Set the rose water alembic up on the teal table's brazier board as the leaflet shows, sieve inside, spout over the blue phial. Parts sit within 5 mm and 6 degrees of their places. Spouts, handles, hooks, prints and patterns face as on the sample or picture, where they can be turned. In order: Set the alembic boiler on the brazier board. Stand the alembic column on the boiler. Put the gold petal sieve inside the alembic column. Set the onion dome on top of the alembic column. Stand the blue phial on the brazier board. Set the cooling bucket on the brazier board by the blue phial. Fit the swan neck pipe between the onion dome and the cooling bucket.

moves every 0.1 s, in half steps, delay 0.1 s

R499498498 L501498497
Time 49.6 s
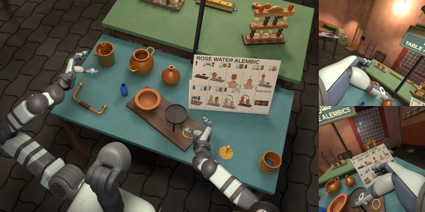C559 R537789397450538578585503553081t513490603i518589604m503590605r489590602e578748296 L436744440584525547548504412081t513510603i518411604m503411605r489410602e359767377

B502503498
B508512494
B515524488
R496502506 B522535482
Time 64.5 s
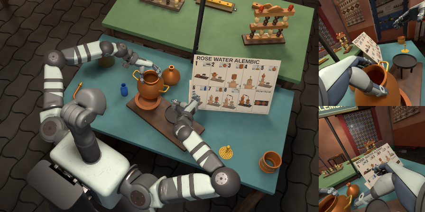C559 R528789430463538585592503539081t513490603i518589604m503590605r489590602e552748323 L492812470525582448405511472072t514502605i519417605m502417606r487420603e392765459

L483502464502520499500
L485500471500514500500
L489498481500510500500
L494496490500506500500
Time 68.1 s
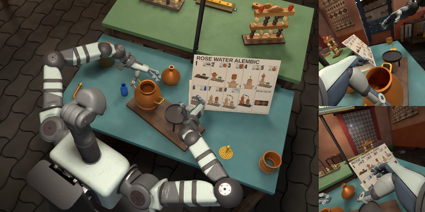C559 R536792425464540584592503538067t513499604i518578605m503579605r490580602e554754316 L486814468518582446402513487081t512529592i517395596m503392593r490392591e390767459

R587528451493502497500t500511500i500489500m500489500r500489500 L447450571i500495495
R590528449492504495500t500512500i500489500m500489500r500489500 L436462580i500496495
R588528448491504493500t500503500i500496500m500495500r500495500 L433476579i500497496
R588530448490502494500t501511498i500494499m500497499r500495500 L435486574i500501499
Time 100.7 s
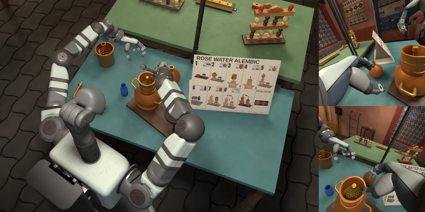C559 R500786461456585527553500585033t512516604i520562606m506562605r492534555e526732361 L477808502528579446406509466053t513493604i520429605m505427605r492466556e400766460

R588444499504502507500 L561522513492464502500t500489500i500505500m500504500r500500499
R590448502505502509500 L560520511491464501500t500499500i500501500m500501500
R593452503505502509500 L562522510491464501500i500501500m500501500
R594456505507502508500 L565526508491464501500
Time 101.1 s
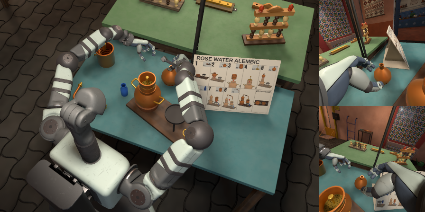C559 R519774462451582531554501584033t512516604i520562606m506562605r492534555e532733355 L491813505541576450419505442041t513485604i520432605m505432605r492466555e405771460

R589460505506504506500 L562526507492466498500r500500501
R579462504505504504500 L560526504492470498500t500501500
R560468504504502502500 L552524502495476499500
R540476502502500503500 L538520498497484499500e537528496
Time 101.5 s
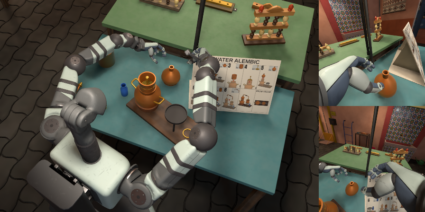C559 R538764463448578535556500583033t512516604i520562606m506562605r492534555e535736356 L506819508553573456436500423044t513489604i520432605m505432605r492466556e412775460

R522486498 L521512497499492498500e524522497
L508506498500496500500
hold
hold
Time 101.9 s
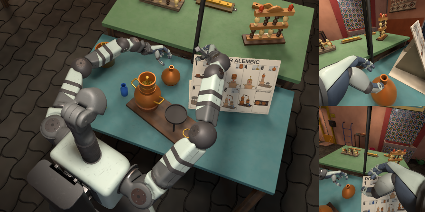C559 R545761464446577535556501583033t512516604i520562606m506562605r492534555e535737358 L512822508556572460443499418044t513489604i520432605m505432605r492466556e417779460

L498498497
R501498497
hold
hold
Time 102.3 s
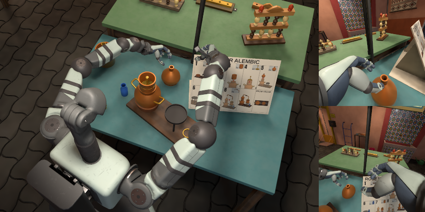C559 R545761464447577536556501583033t512516604i520562606m506562605r492534555e535737358 L512822508556572460443499418044t513489604i520432605m505432605r492466556e417779460

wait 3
R496500498 L500498496
hold
hold
R499498498
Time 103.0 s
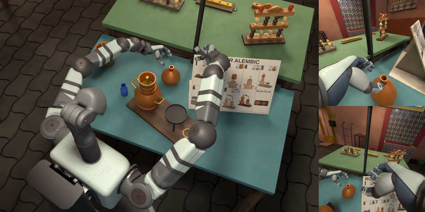C559 R544761464447577536556501583033t512516604i520562606m506562605r492534555e535737358 L512822508556572460443499418044t513489604i520432605m505432605r492466556e417778460

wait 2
L501504495
L507512491
L512520488499502498500
L515524486
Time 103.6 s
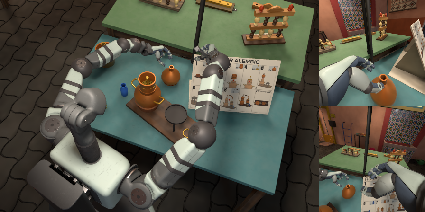C559 R544761464447577536556501583033t512516604i520562606m506562605r492534555e535737358 L513824507556572460443499418044t513489604i520432605m505432605r492466556e417779460

L516528484500502500500
L514528485
L512522488
L508514490
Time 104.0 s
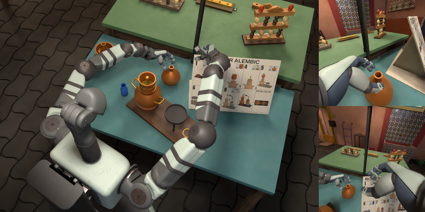C559 R545761464447577536556501583033t512516604i520562606m506562605r492534555e535737358 L516830505556572459442499419044t513489604i520432605m505432605r492466556e420783459

L503506493
hold
hold
Lt500498500i500502500m500502500
Lt500495500i500505500m500505500
